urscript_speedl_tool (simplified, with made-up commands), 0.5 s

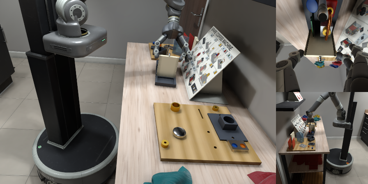R 203 387 947, -4 80 -60, 99 -2 -10, 105, tips 0 -71 176, 30 95 176, 0 58 178, -30 98 175. Base. Camera 1329, 4 55 83, 100 -8 0

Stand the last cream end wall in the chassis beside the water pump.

speedl(in_tool([-0.031, 0.001, -0.044, 0.00, 0.00, 0.00]), a=5)
rq_move(66)
set_thumb([0.000, 0.003, 0.000])
set_index([0.000, 0.057, -0.035])
set_middle([0.000, 0.017, 0.000])
set_ring([0.000, 0.051, -0.036])
set_base([0.000, 0.000, 0.000])
